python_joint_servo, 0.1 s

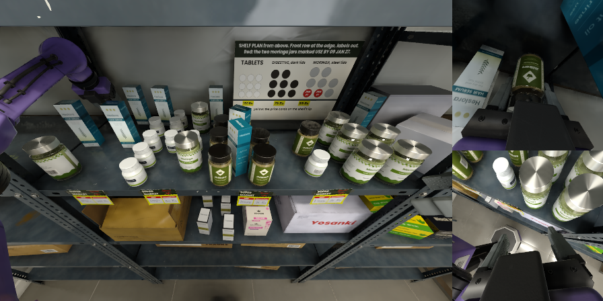R joints 145 106 93 124 -3 -145 56, 305 -393 1300, 43 31 -85, 58 -82 0, 82. L joints 131 35 48 42 -36 -88 -145, 698 445 1306, 50 10 -86, -18 98 1, 59. Torso joints 825. Base. Head 0 40. Camera 136 1 1551, 77 0 -64, 0 -100 0
right.servo_j([2.526, 1.847, 1.630, 2.162, -0.048, -2.535, 0.971])
right.gripper.move(0.082)
left.servo_j([2.280, 0.605, 0.834, 0.729, -0.636, -1.531, -2.534])
left.gripper.move(0.059)
torso.move(0.825)
base.move(0.000, 0.000, 0.000)
head.move(0.000, 0.698)

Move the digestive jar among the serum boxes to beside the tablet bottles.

right.servo_j([2.527, 1.853, 1.627, 2.166, -0.052, -2.534, 0.967])
left.servo_j([2.367, 0.662, 0.823, 0.917, -0.856, -1.387, -2.440])
left.gripper.move(0.053)
torso.move(0.827)
